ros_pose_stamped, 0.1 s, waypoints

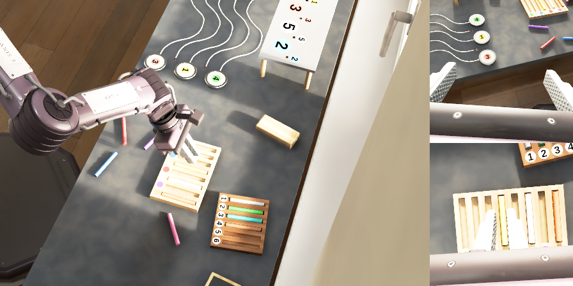R 453 -429 815, 32 -32 -89, -70 -71 0, 13. L 402 51 990, 34 -71 -62, -90 -43 -1, 110. Camera 86 -1178 2135, 27 48 -83, 89 -45 3
right_pose: {position: {x: 0.4532, y: -0.4289, z: 0.8150}, orientation: {x: 0.899, y: -0.371, z: 0.214, w: 0.089}}
right_gripper: {position: 0.0126}
left_pose: {position: {x: 0.4018, y: 0.0508, z: 0.9897}, orientation: {x: 0.760, y: -0.482, z: 0.371, w: 0.230}}
left_gripper: {position: 0.1100}

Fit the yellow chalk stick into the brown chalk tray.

right_pose: {position: {x: 0.4531, y: -0.4290, z: 0.7750}, orientation: {x: 0.899, y: -0.370, z: 0.214, w: 0.089}}
left_pose: {position: {x: 0.4016, y: 0.0508, z: 0.9895}, orientation: {x: 0.759, y: -0.482, z: 0.371, w: 0.230}}
